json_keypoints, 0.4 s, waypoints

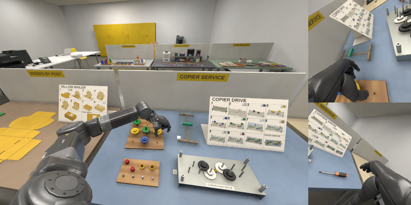R 405 -412 222, 42 2 -91, 91 4 42, 96, tips 15 -12 123, 21 106 124, 4 106 125, -13 107 122, -28 104 102. L 496 329 82, 0 0 -100, -90 45 0, 42, tips 15 -7 124, 15 -86 125, 6 -44 74, -10 -40 66, -21 -39 59. Base. Head 38 30. Camera 81 55 608, 66 53 -52, 62 -79 -2
{"right": {"points": [354.8, -414.8, 330.5, 352.7, -414.9, 197.3, 457.8, -409.7, 246.1], "thumb": [15.0, -12.1, 123.1], "index": [21.1, 105.7, 124.2], "middle": [4.0, 106.3, 125.3], "ring": [-12.5, 106.7, 121.6], "little": [-28.2, 104.4, 102.2]}, "left": {"points": [496.1, 329.4, 202.3, 467.7, 342.8, 82.4, 523.5, 315.0, 82.3], "thumb": [15.2, -7.3, 124.2], "index": [15.1, -85.6, 125.2], "middle": [6.3, -43.8, 74.3], "ring": [-10.0, -39.9, 66.0], "little": [-21.1, -39.1, 59.5]}, "base": [0.0, 0.0, 0.000], "head": [0.663, 0.522]}

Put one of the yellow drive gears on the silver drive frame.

{"right": {"points": [355.2, -414.4, 330.6, 353.1, -414.5, 197.3, 458.2, -409.3, 246.1], "thumb": [14.9, -12.0, 123.1], "ring": [-12.6, 106.7, 121.6]}, "left": {"points": [525.4, 393.9, 187.1, 497.2, 406.9, 67.1, 553.8, 380.8, 67.1], "thumb": [15.1, -8.0, 124.2], "index": [15.1, -85.7, 125.1], "middle": [6.3, -43.8, 74.4], "ring": [-10.1, -39.8, 66.0], "little": [-21.6, -39.0, 59.5]}}
